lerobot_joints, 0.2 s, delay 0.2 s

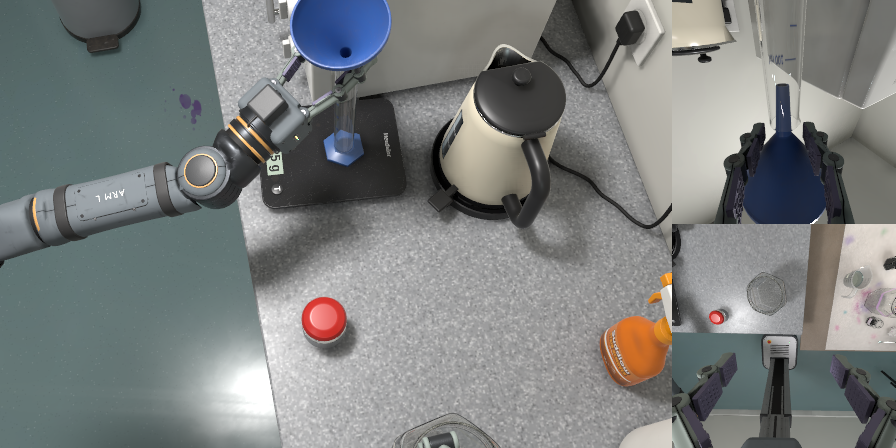R joints 114 -17 4 7 -116 19, 612 -35 441, 0 0 -100, 0 -100 0, 106. L joints 10 37 94 -61 -31 -90, 654 513 290, 84 48 26, -50 87 0, 47. Torso joints 800. Camera 524 1 1060, 8 35 -93, 98 -21 1
{"right_j1.pos": 113.7, "right_j2.pos": -16.8, "right_j3.pos": 3.6, "right_j4.pos": 7.4, "right_j5.pos": -116.1, "right_j6.pos": 18.7, "right_grip.pos": 100, "left_j1.pos": 9.7, "left_j2.pos": 37.3, "left_j3.pos": 93.9, "left_j4.pos": -60.5, "left_j5.pos": -31.5, "left_j6.pos": -89.9, "left_grip.pos": 44, "t1.pos": 800.1}

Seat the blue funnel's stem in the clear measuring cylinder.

{"right_j1.pos": 113.7, "right_j2.pos": -16.8, "right_j3.pos": 3.7, "right_j4.pos": 7.4, "right_j5.pos": -116.1, "right_j6.pos": 18.7, "right_grip.pos": 100, "left_j1.pos": 9.1, "left_j2.pos": 35.7, "left_j3.pos": 91.8, "left_j4.pos": -66.3, "left_j5.pos": -30.5, "left_j6.pos": -85.3, "left_grip.pos": 45, "t1.pos": 800.1}
